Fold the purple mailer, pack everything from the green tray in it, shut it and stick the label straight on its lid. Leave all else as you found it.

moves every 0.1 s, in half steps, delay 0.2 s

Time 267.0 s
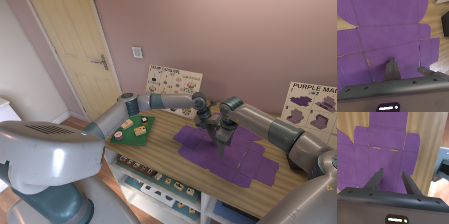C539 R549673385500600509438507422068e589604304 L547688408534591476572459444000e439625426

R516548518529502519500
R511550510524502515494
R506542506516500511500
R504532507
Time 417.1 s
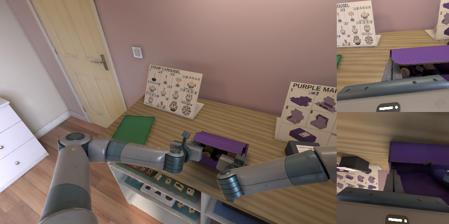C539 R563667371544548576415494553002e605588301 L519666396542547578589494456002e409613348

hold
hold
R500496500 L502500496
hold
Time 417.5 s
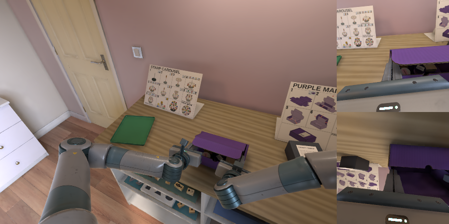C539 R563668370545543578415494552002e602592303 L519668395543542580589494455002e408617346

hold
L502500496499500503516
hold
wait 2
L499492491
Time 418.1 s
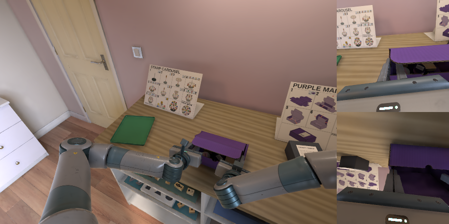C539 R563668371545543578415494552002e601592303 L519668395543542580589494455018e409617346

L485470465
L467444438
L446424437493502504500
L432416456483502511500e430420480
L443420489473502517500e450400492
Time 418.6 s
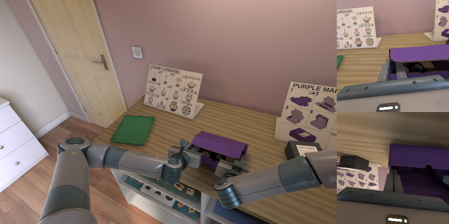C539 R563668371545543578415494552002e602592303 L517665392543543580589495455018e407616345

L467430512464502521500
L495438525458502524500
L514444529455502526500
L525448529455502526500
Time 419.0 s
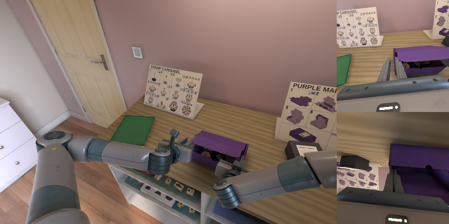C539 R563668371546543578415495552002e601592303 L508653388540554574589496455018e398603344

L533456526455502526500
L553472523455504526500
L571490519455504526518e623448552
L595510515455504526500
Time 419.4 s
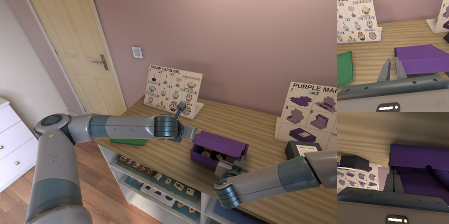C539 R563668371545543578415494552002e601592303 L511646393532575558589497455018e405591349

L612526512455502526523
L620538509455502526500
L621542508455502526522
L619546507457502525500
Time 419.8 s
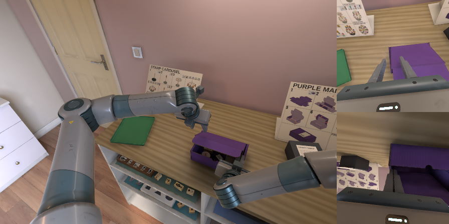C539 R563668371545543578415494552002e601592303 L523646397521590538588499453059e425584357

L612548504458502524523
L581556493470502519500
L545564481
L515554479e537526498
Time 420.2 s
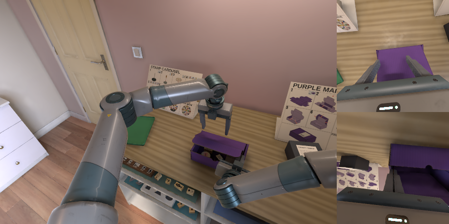C539 R563668371545543578415495552002e601592303 L542654399508599514588500453104e456585361

L499536484498500501500
hold
hold
hold
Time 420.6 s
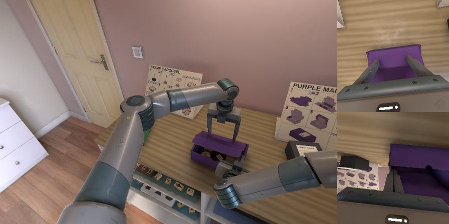C539 R563668371545543578415494552002e601592303 L547662397503600506588500452104e466589361

hold
hold
hold
hold
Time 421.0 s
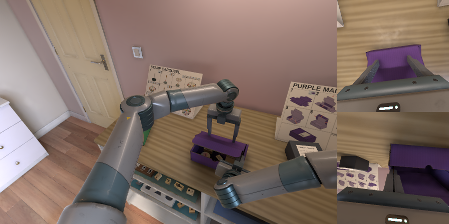C539 R563668371545543578415494552002e602592303 L547663397503600506588500452104e466589361

R502496499503500498516
hold
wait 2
R497494492
R485476469
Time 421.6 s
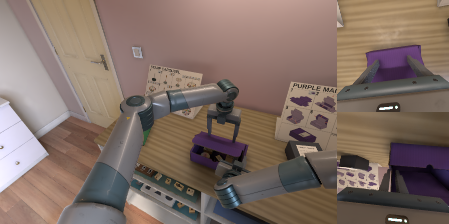C539 R563668371545542579415494552018e601592303 L547663396503600506588500452104e466589361

R471452440e493472504
R458434420e477448508
R452426407e463430512
R448424403e448418514
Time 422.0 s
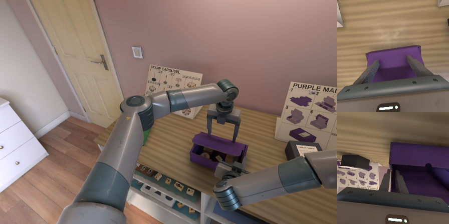C539 R561665368545542579415494552018e601591303 L547663397503600506588500452104e466589361

R445426410e433416514
R431434444496498498500e428430513
R419444485494496494492e420446513
R409454525493494493500
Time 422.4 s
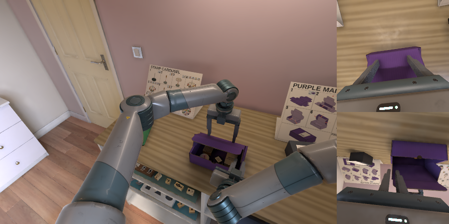C539 R554654354544542579414494551018e594579305 L547663396503600506588500452104e466589361

R409464546493494493500
R431476541
R460486526
hold
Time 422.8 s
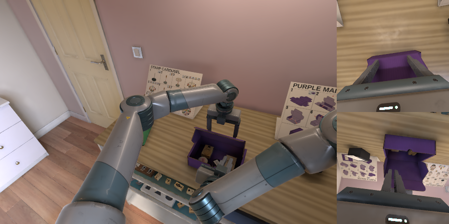C539 R541646354544543579413498550009e582572307 L547663397503600506588500452104e466589361

R496494500500498500491
hold
hold
hold
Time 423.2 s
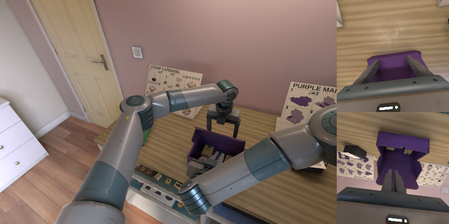C539 R536645358544544579413500549009e578571307 L547663397503600506588500452104e466589361

hold
hold
hold
hold
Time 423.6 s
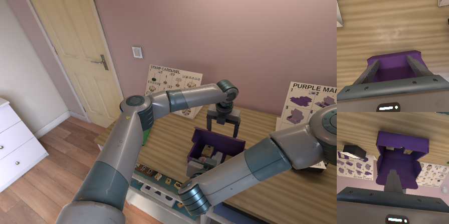C539 R535645358543544579412500548000e578571307 L547663397503600506588500452104e466589361

hold
R503500498
R504500500
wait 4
R497534492497500502500
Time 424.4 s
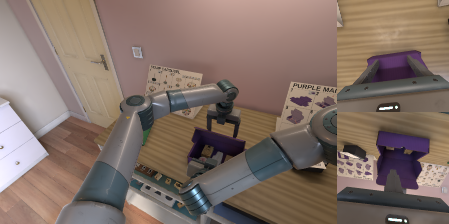C539 R536645358543544579412500548000e578571307 L547663397503600506588500452104e466589361

R494572487493500504500e493548507
R490606485490500506500e492572510
R490620485490498506500e487580509
R491620487490498506500
R495616492490498506500
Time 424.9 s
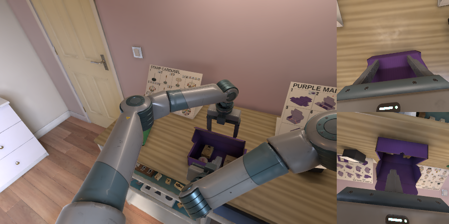C539 R535653357543547578412500548000e577576308 L547663396503600506588500452104e466589361

R503594505
R512568519
R514540517
R511520514498500501500
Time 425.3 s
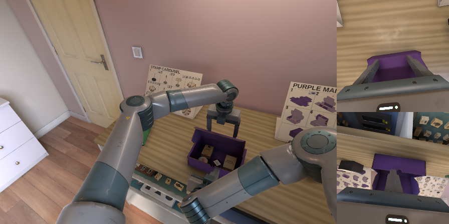C539 R534671356541552575412500548000e576589309 L547663397503600506588500452104e466589361

R510506515 L502496496
R514500522 L505494497
R518498529 L507494500
R520496532e511490502 L507494503
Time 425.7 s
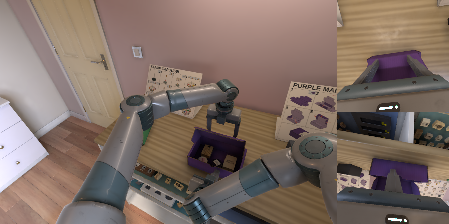C539 R536677359541553575412500548000e577592309 L547663397503600506588500452104e466589361

R520496532 L506496501
R522496534 L504498502
R520498532 L504500502
R520498532 L504502502
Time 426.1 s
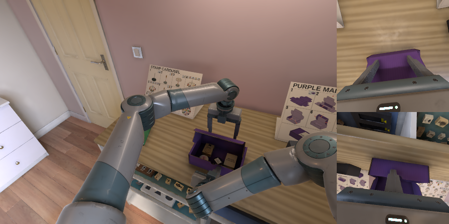C539 R538677363540553574412500548000e579591309 L548662397503600506588500452104e467589361

R520498532 L504506502
R519498530 L504508502
R514496522
hold
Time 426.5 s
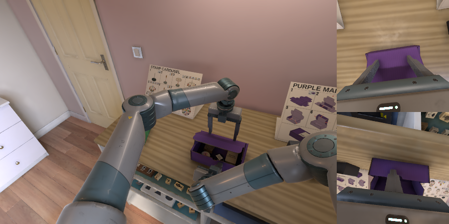C539 R541677369541553574412500548000e581590308 L549662398503600506588500452104e468589361

hold
hold
hold
R485490469
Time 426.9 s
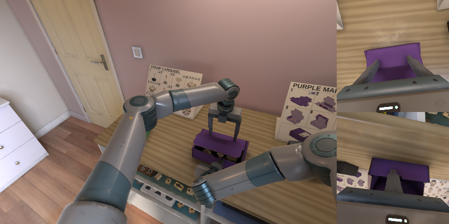C539 R543676372540553574412500548000e582590308 L549663399503600506588500452104e469589361

R470476441e483490504
R459454424e479474504 Le507502500
R461430428e482456502
R474408448e494440499
R485392469e508428495
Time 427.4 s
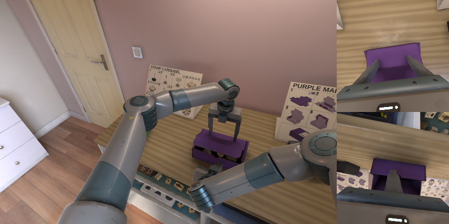C539 R540675368540553575412500548000e581588308 L549663399503600506588500452104e469589361

R498382489e515420490
R504386500e520422487
R505414504
hold
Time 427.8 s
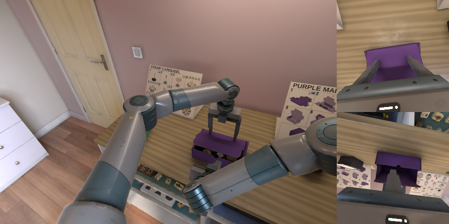C539 R536659360540553575412500548000e581578308 L549663399503600506588500452104e469589361

hold
hold
hold
hold
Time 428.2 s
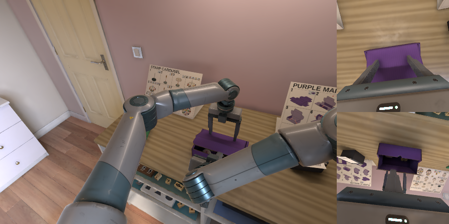C539 R537649361540553574412500548000e583571306 L549663399503600506588500452104e469589361

R509508511
R515520524
R518526524
R512526516
R505526504
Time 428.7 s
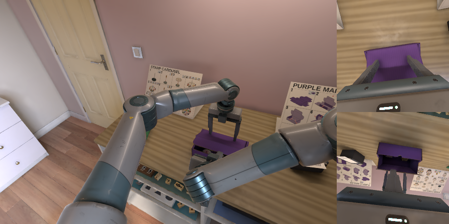C539 R537649362540553575412500548000e583571306 L549663399503600506588500452104e469589361

R503530501502500499500
R505536504508500495500
R507540507518500491500
R509544511526500486500e455552512
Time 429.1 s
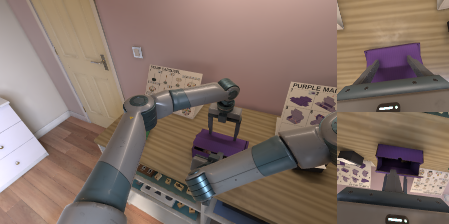C539 R538654364540553575412500548000e583575307 L549663399503600506588500452104e469589361

R512544516531500482500
R515542524535500480500
R519538530536500482500
R522534534526500486500
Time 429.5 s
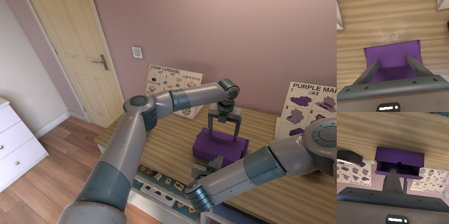C539 R539661366543542580412500548000e578582309 L549663399503600506588500452104e469589360

R522528534516500492500
R517516527
hold
hold
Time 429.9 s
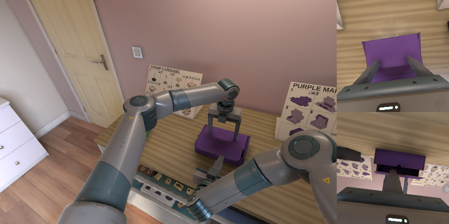C539 R542666371547525585412500548000e572591309 L549663399503600506588500452104e469589361

hold
hold
R489490476
R480484458 L503500501502502499500
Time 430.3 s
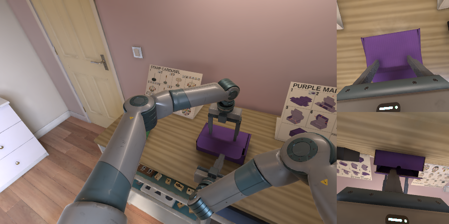C539 R543668373547524585412500548000e572592309 L549663399503600506588500452104e469589360

R478484457 L516500514507510493500
L532502532514520484505
R493494485 L543502546518530479500
L552504555520534475504
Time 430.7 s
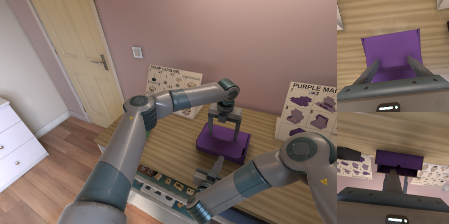C539 R541666369546524585412500548000e572592309 L549663399504600507587500451104e469589361

L553504557522536474500
L554504555522536474504
L553502557523536473500
L552504552521534473504
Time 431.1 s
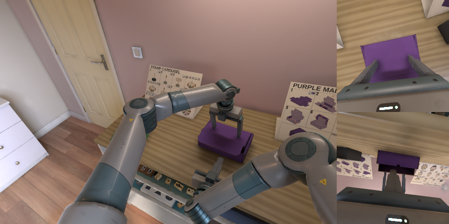C539 R540666368546524585412500548000e571592309 L555664406515598513579496439113e468592360

L541508538510528467500
R500494500498500501500e496490500 L526512519496524464500
R491472513490500506500 L515514505487520461500
R481446526480500510500 L508516495481518460500
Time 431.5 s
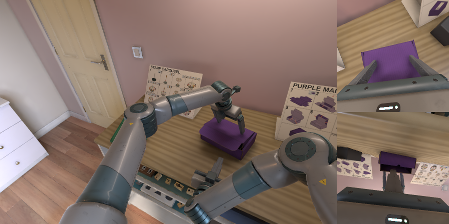C539 R540666368546524585412500548000e571592309 L564665416533592519564493423121e467597360

R473426536472500516500 L505516492479516459500
R469414541469500518500 L505514490480516461500
R466410543467498519500 L499512484483512473500
R466414543467498519500 L495512477488506484500
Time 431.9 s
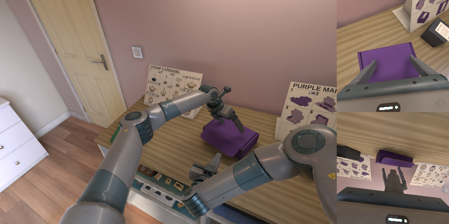C539 R538660371546533583412500548000e573584309 L566666417553584508552475418120e462605360

R475436532476498515500 L494514475
R486462519
L498516485490500499500
hold
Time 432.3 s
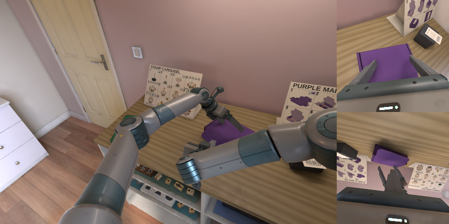C539 R533647377542550576412501548000e577573308 L566665415563578503545467417120e457610359

hold
L500518488
hold
hold
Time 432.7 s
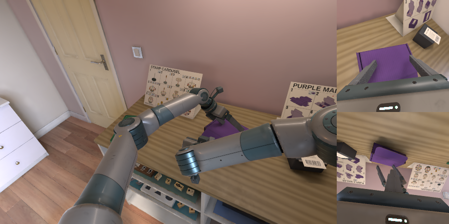C539 R532645378540553575412500548000e578571307 L565665415563577503544466417120e457610359

hold
R503500501
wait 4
R512510471e511498498 L506518491497496514500
R522522441e519502497 L513520494504492528500
